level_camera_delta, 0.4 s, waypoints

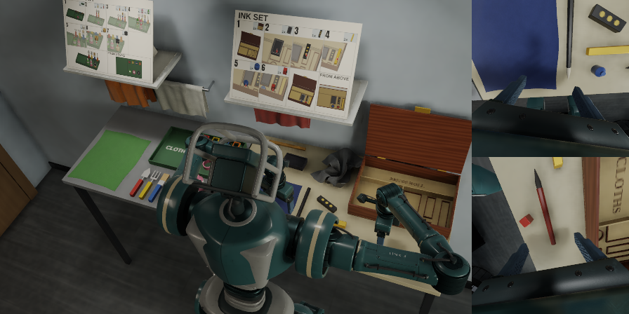R 286 1397 831, 0 100 0, 40 0 92, 91. L -51 1398 983, 0 100 0, 76 0 -65, 92. Base. Camera 1512, -11 75 65, 99 15 0

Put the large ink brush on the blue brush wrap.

R499532499500500500459 L567536543500474499458 B500500500
